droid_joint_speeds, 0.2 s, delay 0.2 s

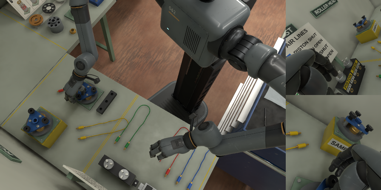R joints 80 64 -125 105 13 -34 114, 572 -214 945, 0 -1 -100, 100 3 0, 35, tips 17 21 124, 26 72 125, 6 73 125, -13 40 67. L joints -22 105 -21 127 -55 -17 134, 448 261 1070, 37 -9 -93, -84 39 -37, 36, tips 17 -21 124, 26 -73 125, 6 -73 125, -13 -40 67. Torso joints 816. Camera 597 357 2023, -24 -32 -92, -78 62 -1

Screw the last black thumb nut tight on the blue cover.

[-0.21, -0.11, 0.29, -0.86, -0.56, 1.89, -1.06, 0.63, 0.000, 0.000, 0.000, 0.000, 0.000, 0.000, 0.000, 0.000, 0.000, 0.000, 0.000, 0.000, -0.02, 0.01, 0.02, 0.00, -0.02, 0.00, 0.03, 0.63, 0.000, 0.000, 0.000, 0.000, 0.000, 0.000, 0.000, 0.000, 0.000, 0.000, 0.000, 0.000, 0.000]
